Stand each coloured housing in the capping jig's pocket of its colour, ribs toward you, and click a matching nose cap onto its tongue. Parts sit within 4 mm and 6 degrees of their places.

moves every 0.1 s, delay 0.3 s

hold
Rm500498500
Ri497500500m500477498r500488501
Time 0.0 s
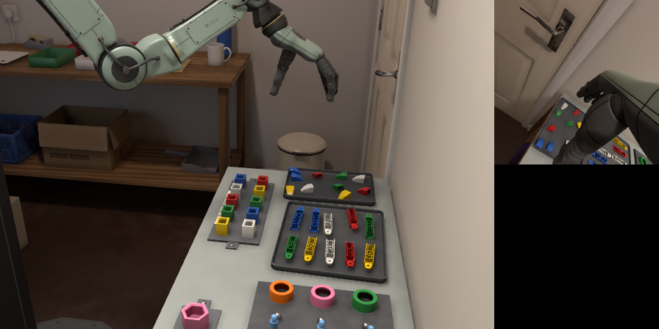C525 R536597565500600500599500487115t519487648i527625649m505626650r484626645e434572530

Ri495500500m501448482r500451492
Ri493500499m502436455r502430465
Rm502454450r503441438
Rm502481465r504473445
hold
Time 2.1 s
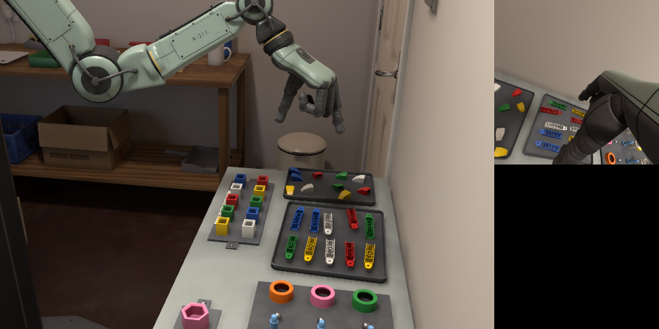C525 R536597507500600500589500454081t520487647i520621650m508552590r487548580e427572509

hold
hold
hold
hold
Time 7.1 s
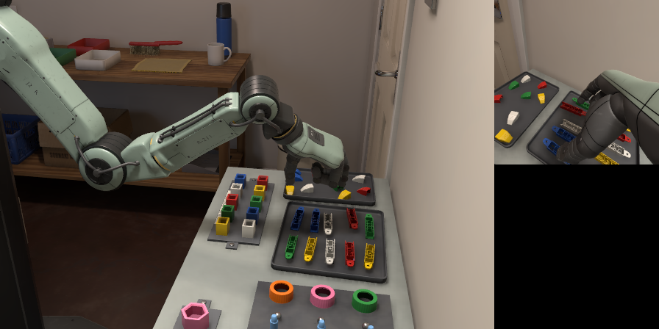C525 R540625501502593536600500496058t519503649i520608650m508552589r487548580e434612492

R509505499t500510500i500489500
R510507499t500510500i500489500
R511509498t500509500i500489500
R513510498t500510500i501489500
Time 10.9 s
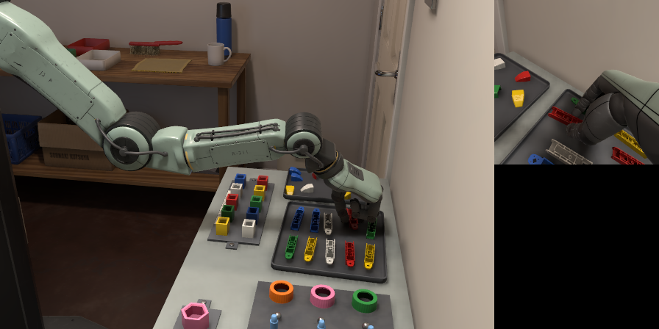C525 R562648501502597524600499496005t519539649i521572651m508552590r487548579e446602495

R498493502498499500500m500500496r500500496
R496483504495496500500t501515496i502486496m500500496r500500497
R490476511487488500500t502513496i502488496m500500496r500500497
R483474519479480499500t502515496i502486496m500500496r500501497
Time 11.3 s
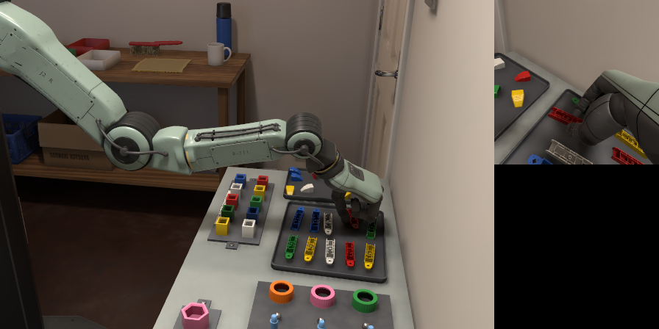C525 R562648501501597524600500496002t519540648i521571650m508552586r487548576e446602495

R476477525475476496500t502516495i502484495m500500496r500501497
R471482528473474494500t503517494i503483494m500500496r500501497
R467487530473474492500m500500496r500501497
R465490530475474489500m500501497
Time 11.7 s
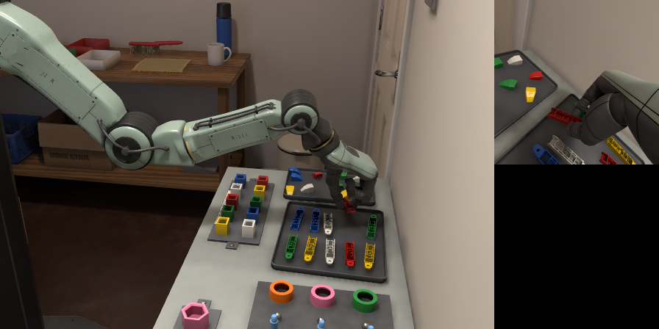C525 R556638506501600500598499518002t519541648i521572650m508552581r487549572e443606502

R462493530476474487500
R461494530477474484500t502517495m500502499r499502499
R461495528479475482500
R462496525482475481500
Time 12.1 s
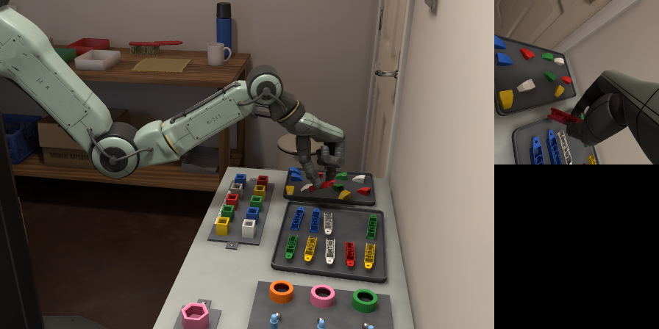C525 R542632518524591466583498555002t519541648i522571650m508553577r487550569e426618510

R464498523485476480500
R466499521487477480500
R469501519489479480500
R474504516493482482500
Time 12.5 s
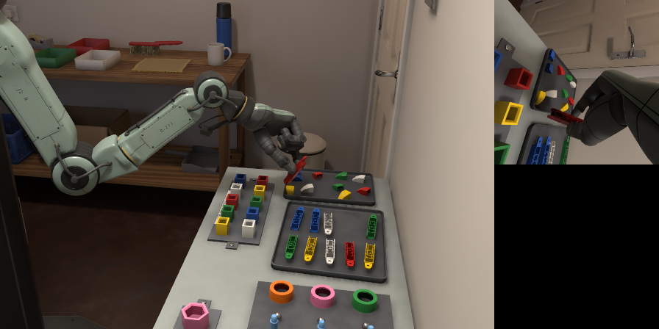C525 R527628530563566458556499583003t519540648i522571650m508554576r486552568e399629510

R478507513495484484500
R482508511496486486500
R485511509497489489500
R490511506498492492500
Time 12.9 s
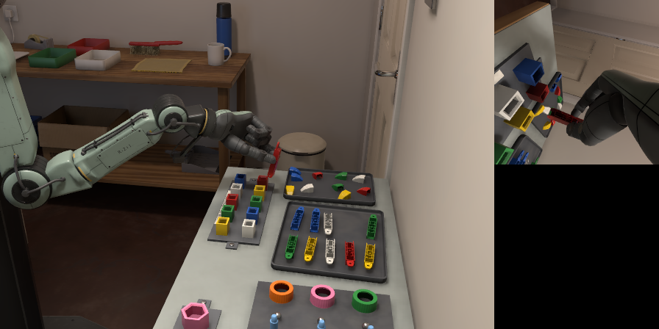C525 R515628538588539474529500596003t519541648i522571650m508554576r486552568e377632505

R496506502t504517495i502485495
Rt503511497i501490497m500500499r500500499
R500500500t502507498i500494498
hold
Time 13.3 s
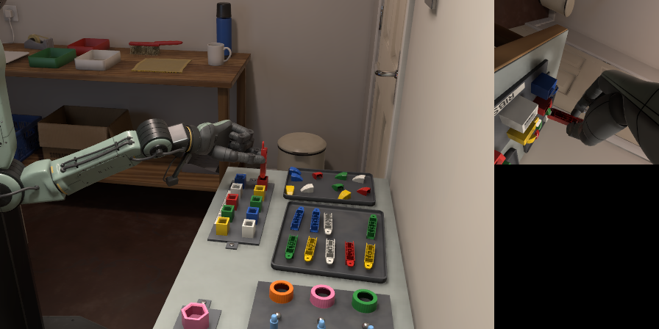C525 R509632542596524486514500599003t519541648i522571650m508554576r486552568e369632503

R500500501
R500500503
R500501504
R500502502
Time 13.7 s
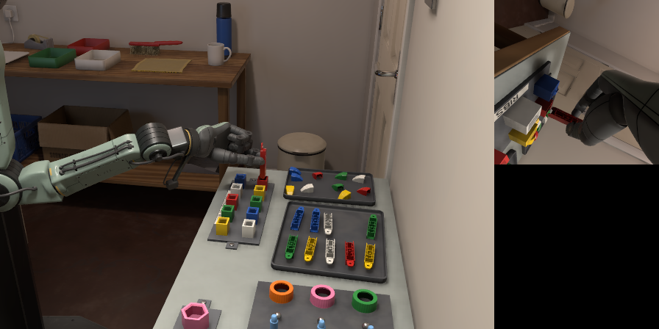C525 R509632542596524486514500599004t520540648i521572650m508554575r486552567e369632503

R500503501
R500505500501500499500
R500507499
R500510499502500500500
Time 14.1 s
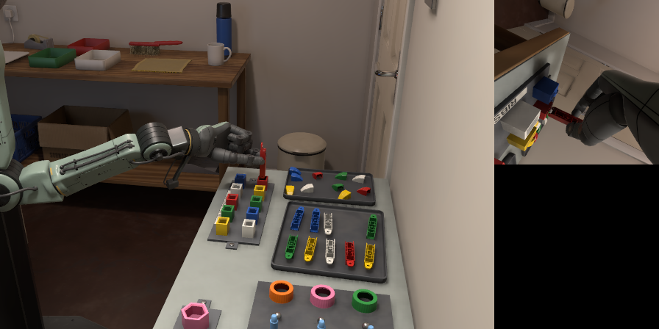C525 R509632543596524486514500599004t520540648i521572650m508554575r486552567e369632503

R500512498504500500500
R500513498504500500500
R500511499503500499500
R500506500
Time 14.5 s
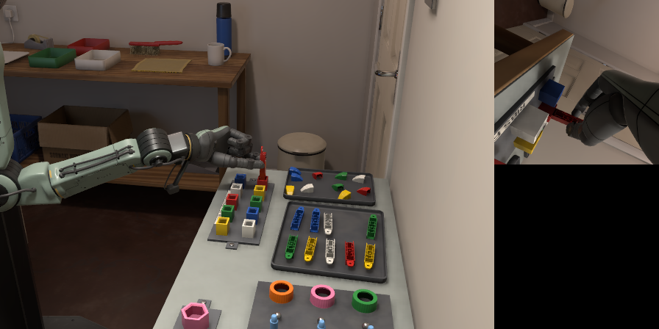C525 R510636543596524487514498599004t519540648i521572650m508554575r486552567e368632503

hold
hold
R500500500500500502500t502505499i501495499
R500500500501500502500t500501500i500499500
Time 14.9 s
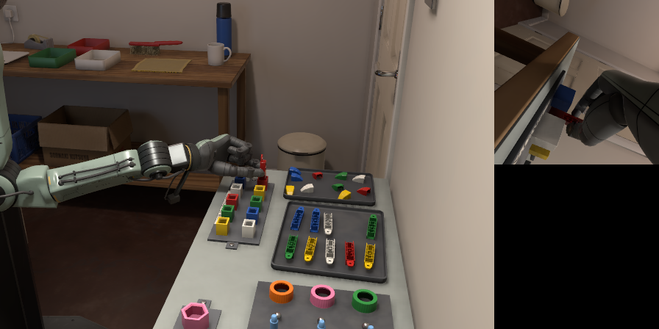C525 R510640542596523487514494599004t519540648i521572650m508554575r486552567e367632503

R500500500501500501500t500499500i500501500
hold
Rt501499500i500501500
hold
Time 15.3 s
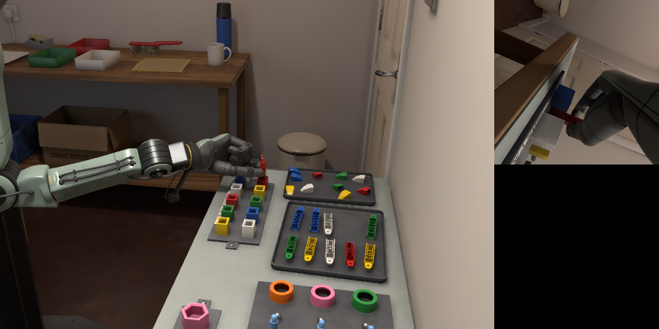C525 R510640542596525488514493599005t519539649i521573650m508554575r486552567e368632503

R500498500t500497500i499503500
R499497500
R492496501499500499500t500498500m500500502r500499502
R485493502m500500505r500498506
R486478500500502500500m500498510
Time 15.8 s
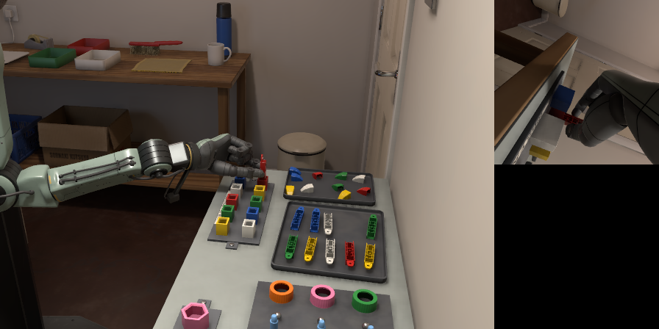C525 R510639542596526488514493599009t519537649i521575650m508554575r486552567e368632503

R491464498502504503500m500499506r501499506
R501462493503507507500m500497506r501499506
R510465488504510509500m500499504r500499506
R514469485505511510500t500501500i500499500m499500506r500499505
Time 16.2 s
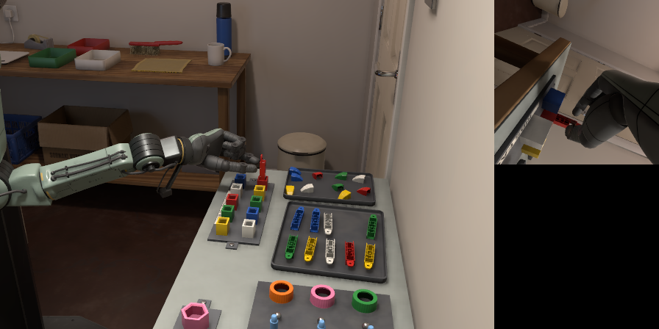C525 R504632542596526486516494598010t519536649i520577650m508553582r486550572e364631502

R520480477508516514500m499500503
R528491467511521518500m500501502
R533498461513524520500
R536505457516525521500
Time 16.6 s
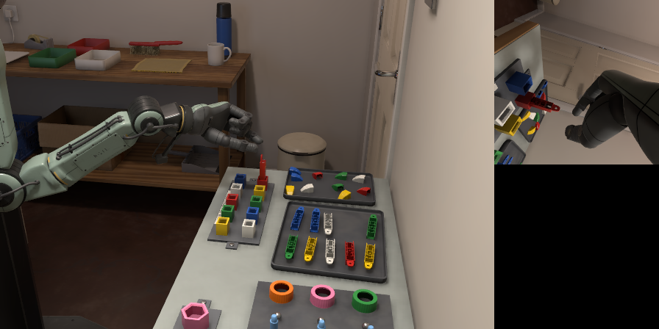C525 R508618536587541474532490594009t519536649i521577650m508552588r486549579e378632505

R538510455518526520500
R539512452520527519500
R539512450523527518500
R539513449524526516500
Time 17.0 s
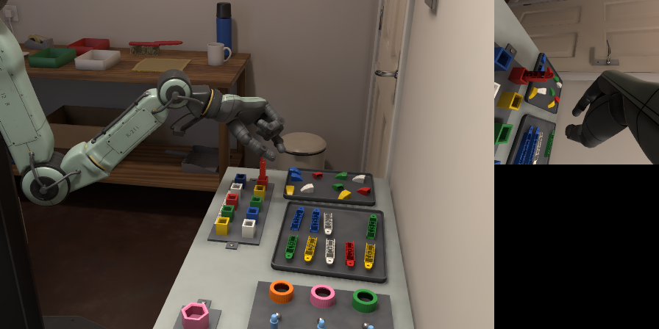C525 R522620518557572460567487573009t519537649i521576650m508552589r487549580e404627507

R538514449524525513500
R535514451524523510500
R532513453524521507500
R529513455523520504500
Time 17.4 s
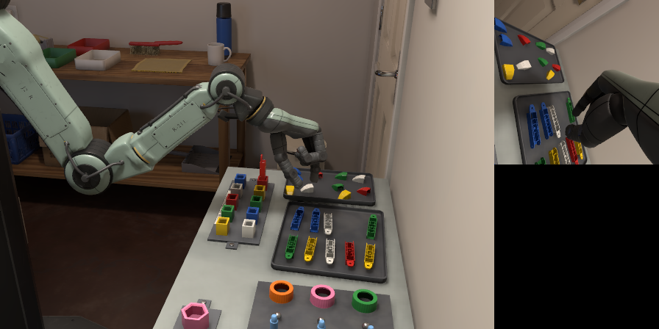C525 R538627496519594473593491535009t519537649i521576650m508552589r487549580e429616499

R527514457522519502500
R525515459521518501500
R524515461520517499500
R521515466517514498500
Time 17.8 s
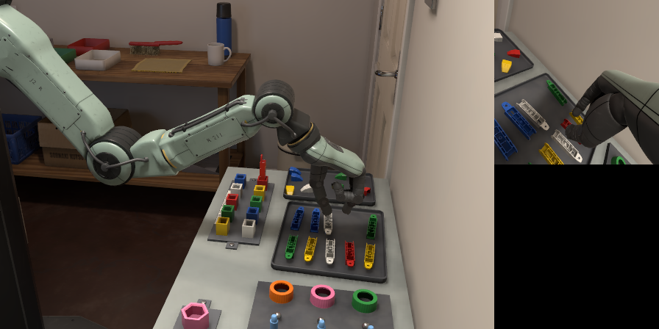C525 R551633477504600505600496500009t519537649i521576650m508552589r487549580e441605486

R513516477511509498500
R507515489505505498500
R503509497502502498500
hold
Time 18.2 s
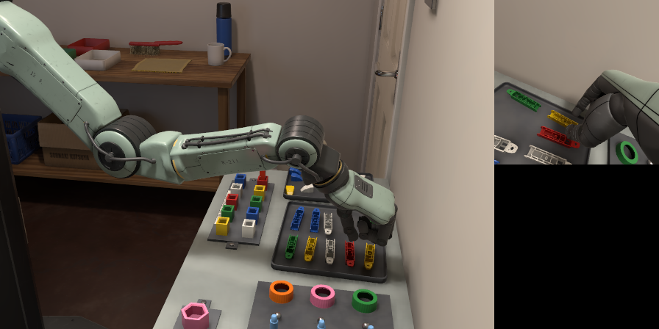C525 R561638462507595532597501477009t519537649i521576650m508552589r487549580e447596476

hold
hold
R501504505504500499500
R502508510507500498500
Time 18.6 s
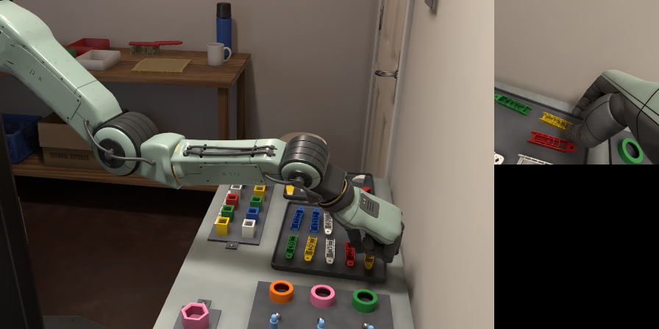C525 R562642460509593535597500474009t519537649i521576650m508552589r487549580e447596475

R502511512509500497500
R502511511509500497500
R501511507506500499500
R501510503503501499500t500501500i500497500
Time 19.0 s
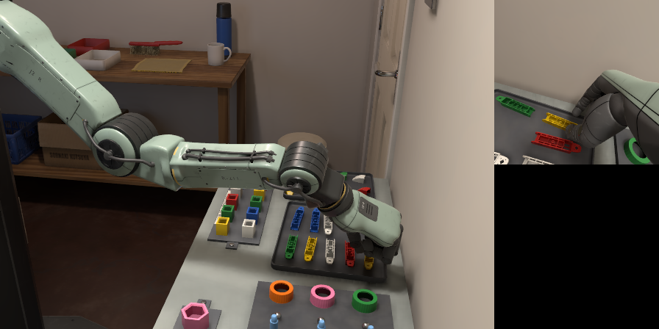C525 R563644463511591541597500474009t519537649i521576650m508552589r487549580e446596475

R500507501t500504500i501494500
R499503501500500500500t500504500i501493500
Rt500505500i501493500
R501502500t500504499i501494498r500500499
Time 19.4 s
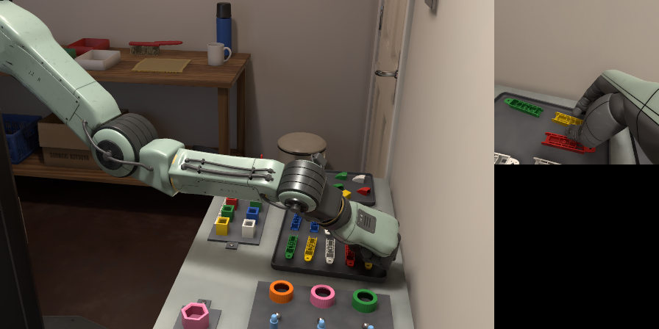C525 R564648467513587548596500474007t520537649i521575651m508552589r487549580e446596475

Rt501510497i502488496m500500497r500500497
Rt501518494i503483493m500499496r500500496
R500500501t501519494
R499493502499499500500t501520494i503482494m500500496r500500497
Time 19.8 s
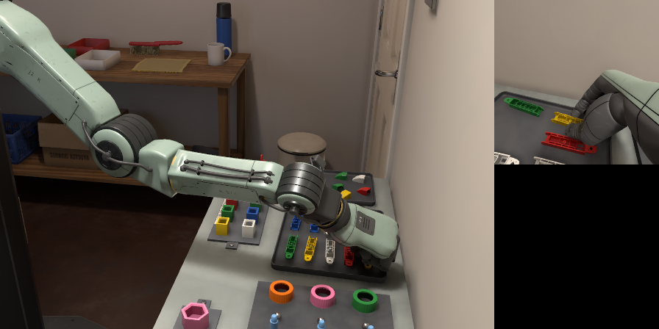C525 R564648466513587548597500474004t520538649i521571651m508552589r487549580e446596475

R497484504496496501500t501516495i502484495m500500496r500500497
R492477512489488502500t502514496i502486496m500500496r500500497
R486475522482481502500t503512497i502487496m500500496r500501497
R481477530478476502500t503514496i503485495m500500496r500501497
